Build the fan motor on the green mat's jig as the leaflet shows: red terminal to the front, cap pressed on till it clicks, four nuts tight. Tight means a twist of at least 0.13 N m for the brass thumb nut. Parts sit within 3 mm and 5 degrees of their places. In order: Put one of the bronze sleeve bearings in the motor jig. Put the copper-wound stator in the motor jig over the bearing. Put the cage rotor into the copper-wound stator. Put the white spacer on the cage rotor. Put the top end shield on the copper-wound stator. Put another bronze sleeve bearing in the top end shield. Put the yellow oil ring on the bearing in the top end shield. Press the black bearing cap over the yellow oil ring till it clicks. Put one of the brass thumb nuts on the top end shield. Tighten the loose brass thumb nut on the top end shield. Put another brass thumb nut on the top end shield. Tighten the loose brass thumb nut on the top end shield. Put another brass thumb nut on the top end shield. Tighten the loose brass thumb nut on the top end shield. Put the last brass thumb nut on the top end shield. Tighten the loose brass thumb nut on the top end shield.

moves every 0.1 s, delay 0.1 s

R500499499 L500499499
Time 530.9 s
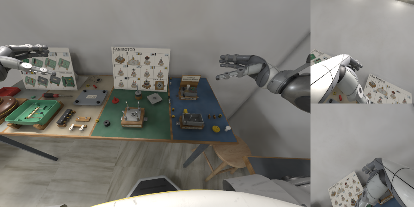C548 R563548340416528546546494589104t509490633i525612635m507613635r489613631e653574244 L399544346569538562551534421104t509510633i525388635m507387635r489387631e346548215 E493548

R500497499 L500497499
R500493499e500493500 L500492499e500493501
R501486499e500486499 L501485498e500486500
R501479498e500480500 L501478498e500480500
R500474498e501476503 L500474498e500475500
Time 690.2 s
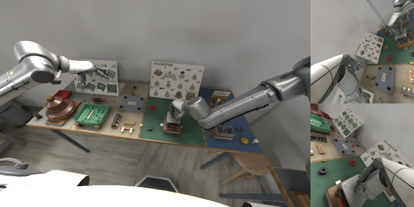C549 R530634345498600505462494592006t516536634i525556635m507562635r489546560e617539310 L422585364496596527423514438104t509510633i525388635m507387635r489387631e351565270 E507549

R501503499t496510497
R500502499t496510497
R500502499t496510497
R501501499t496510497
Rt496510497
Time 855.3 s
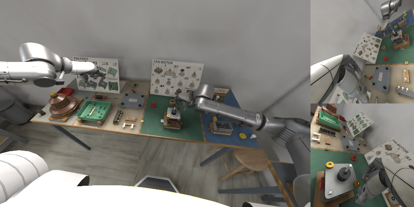C549 R541639363500600500440500580014t516528623i518569623m507547580r489543571e626589288 L422587365496596527422514439021t516475622i517423624m507453580r489456571e355516267 E507549

R503498478t501506498
R520499494
R525500511t500501500
R515500522i499498500
R499502520
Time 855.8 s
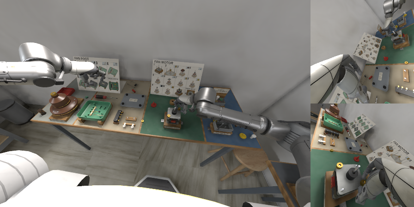C549 R545639361500600500439500579011t517533622i518572624m507547580r489543571e631587287 L422587366496596527422514439021t516475622i517423624m507453580r489456571e356516269 E507549

R482500504
R476498487
R488498477
R503498478
R519499494
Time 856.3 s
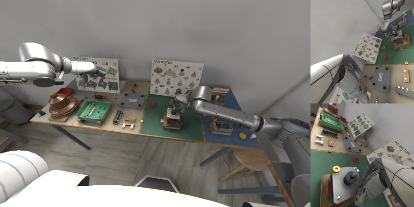C549 R539639358500600500439500580011t516531623i518569624m507547580r489543571e628589286 L422587365496596527422514439021t516475622i517423624m507453580r489456571e355516268 E507549

R525500511
R515500522
R499501520
R481500504
R476498487
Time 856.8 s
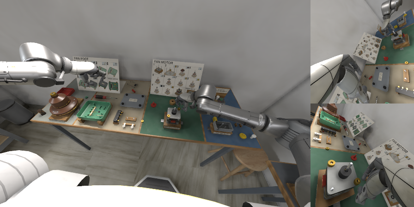C549 R543639364500600500439500580010t517532622i518570624m507547580r489543571e627588289 L422587365496596527422514439021t516475622i517423624m507453580r489456571e355516268 E507549

R486498481
R499498487
R510499497t501504499e506494496
R511500503t500501500e505493499
R508500504e502495501
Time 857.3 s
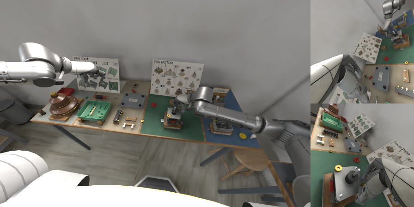C549 R541639360500600500439500580009t517533622i518569624m507547580r489543571e629588287 L422587365496596527422514439021t516475622i517423624m507453580r489456571e356516268 E507549

Rt500499500
hold
hold
R500498499500493500500t500499500i500501500
R501497499500486500500t500498500i500502500
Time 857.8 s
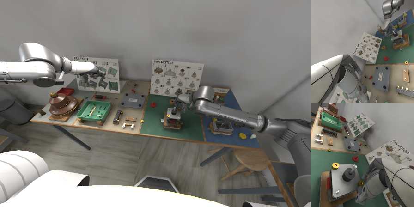C549 R542639360500600500439500579010t517532622i518569624m507547580r489543571e629587288 L422587365496596527422514439021t516475622i517423624m507453580r489456571e356516268 E507549

R501496500500483500500
R501497499500483500500
R500498499500483501500
R500499499500483501500
R501499499500483500500
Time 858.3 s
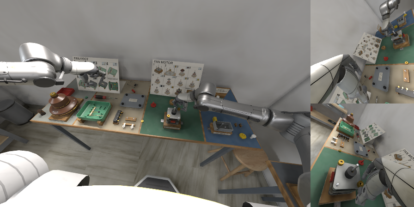C549 R542638360500600500418500557013t516530622i518571624m507547580r489543571e630578291 L422587365496596527422514439021t516475622i517423624m507453580r489456571e356516268 E507549

R501499499500483500500
R501499499500483500500
R501500499500483500500
R501501499499483500500
R500501499499484500500
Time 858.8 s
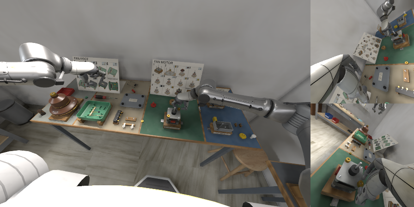C549 R542639360500600501404500529013t516530622i518571624m507547580r489543571e628572296 L422587365496596527422514439021t516475622i517423624m507453580r489456571e356516268 E507549

R500500499500490500500
hold
hold
Rt500502500i500497500
Rt501505500i501494500
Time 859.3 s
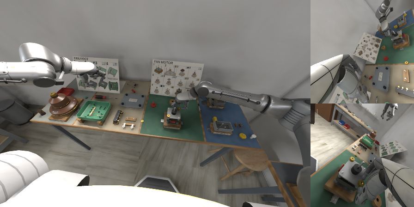C549 R542639360500600500402500517012t516531622i518571624m507547580r489543571e627571297 L422587365496596527422514439021t516475622i517423624m507453580r489456571e355516268 E507549

hold
Rt501505500i501494500
Rt501505500i500500499
Rt500501500i500498499
Rt501509497i502489495m500500499r500500499
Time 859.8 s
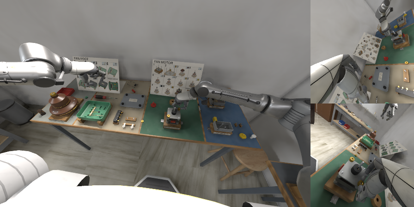C549 R542639361500600500402500517005t517536623i519567624m507547580r489543571e627571297 L422587365496596527422514439021t516475622i517423624m507453580r489456571e356516268 E507549

Rt502518492i504479489m500500496r501500497
Rt503524489i505475485
Rt502523489m500500497r500500497
Rt503524489i505477487m500500497r500500497
Rt503524489m500500497r500500497
Rt503524489m500500497r500501497
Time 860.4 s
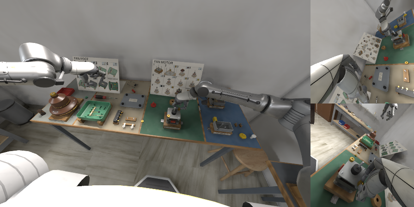C549 R542639361500600500402500517003t517537622i519565623m507548574r489543566e627571297 L422587365496596527422514439021t516475622i517423624m507453580r489456571e356516268 E507549

R501500499500501500500t503524489m500500497r500501497
R501500499500507500500t502524489m500500497r500501497
R502500498500514500500t502524489m500500497e505500495
R502500498500518500500t503524488m500501497r500501498
R502501498500520500500t503524488
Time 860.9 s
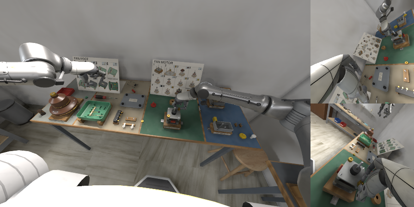C549 R542639361500600500405500530003t517537622i519564623m507548569r489545562e629571295 L422587365496596527422514439021t516475622i517423624m507453580r489456571e356516268 E507549

R502501498500520501500t503525488r500502499
R501501498501519501500t503525488
R501501498501519500500t502524488
R501501498500519500500t502525488
R501501498500520500500t502525488
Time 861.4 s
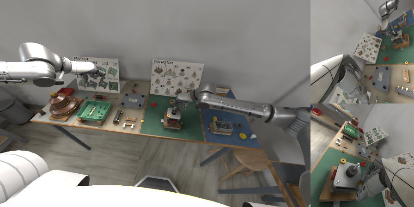C549 R542639361500600500420500560003t517537622i519564623m507549568r489547560e630579291 L422587365496596527422514439021t516475622i517423624m507453580r489456571e356516268 E507549

R501501498500520500500t502525488
R501501498500520500500t502525488i504478488
R501501498500519501500t502525488
R501501498500519501500t502525488i504478488
R500501497500520500500t503525488
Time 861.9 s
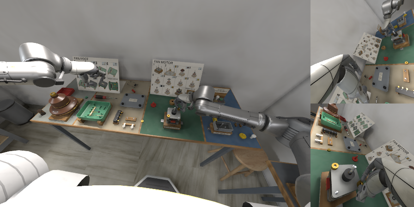C549 R542639361499600500445499583003t517537622i521564623m507549568r489547560e628588287 L422587365496596527422514439021t516475622i517423624m507453580r489456571e356516268 E507549

R500501497500520500500t503525488
R500501497500519500500t502525487e489514502
R500501497500519500500t503525487
R499501497500520500500t503526487
R499502497499520500500t503526487
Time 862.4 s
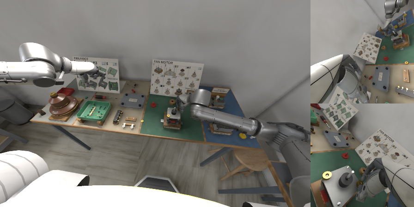C549 R542638361499600501476499597003t517536623i520563623m507549568r489547560e623596287 L422587365496596527422514439021t516475622i517423624m507453580r489456571e355516268 E507549

R499502497499519500500t503526487i503479489
R498502498500519500500t503526487
R498502498500518500500t503526487
R498502498499512500500t503526487
Rt503526487
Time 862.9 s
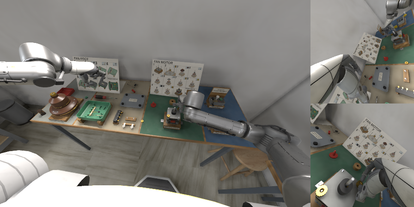C549 R542638361499600501508499600003t517537623i521563624m507549568r489547560e616602289 L422587365496596527422514439021t516475622i517423624m507453580r489456571e355516268 E507549

R499502498500502499500t503526487
Rt503525487
Rt503526487
Rt503526487
R501499499500500500500t503526487
Rt503526487
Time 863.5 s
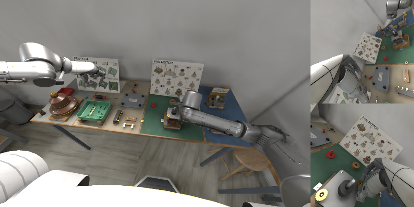C549 R542638360500600501510499600003t517537622i521563624m507549568r489547560e616602290 L422587365496596527422514439021t516475622i517423624m507453580r489456571e356516268 E507549

Rt503526487
Rt504526486
Rt503523489i502482490
Rt501510496i500492496
Rt500499500i501500500
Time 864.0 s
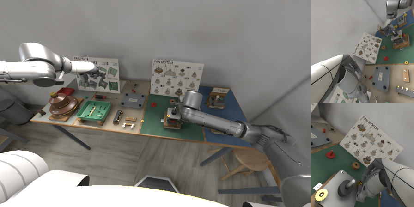C549 R543638360500600501510499600003t517536623i519563623m507549568r489547560e616602289 L422587365496596527422514439021t516475622i517423624m507453580r489456571e356516268 E507549

Ri501501501
R500500499t500499500i501502500
Rt500498500
Rt500497500i501503500
Rt499493500i500507501m500499502r500499502
Rt499496499i498506500m500499506r500498506
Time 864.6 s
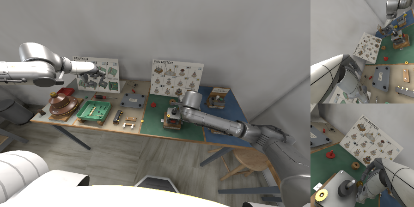C549 R543638360500600501510499600009t517532623i521567624m507548568r489547561e616602289 L422587365496596527422514439021t516475622i517423624m507453580r489456571e356516268 E507549

Rt500498500m500500506r500497507
Rm500500507r500498507
Ri499500500m500500506r500499505
Rm499499505
hold
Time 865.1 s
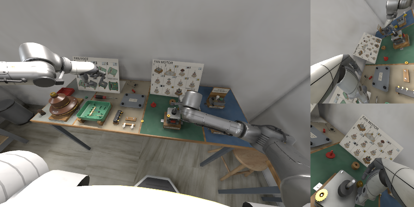C549 R543638360500600501510499600013t516530623i518571624m507547579r489543570e616602289 L422587365496596527422514439021t516475622i517423624m507453580r489456571e356516268 E507549

Rr500500501
hold
R500499499
R499497498
R499492498499500501500
R500485499
R501483499
